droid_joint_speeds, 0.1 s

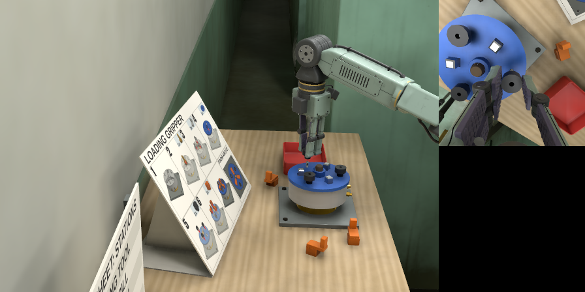R joints -84 113 72 95 -115 -104 -75, 634 245 1013, 0 0 -100, 84 -54 0, 26. Torso joints 586. Base. Camera 291 1678 1656, 34 -85 -40, -93 -38 0

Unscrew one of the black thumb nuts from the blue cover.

[0.01, 0.00, -0.01, -0.01, -0.01, -0.01, 0.00, 0.86, 0.000, 0.000, 0.000, 0.00]
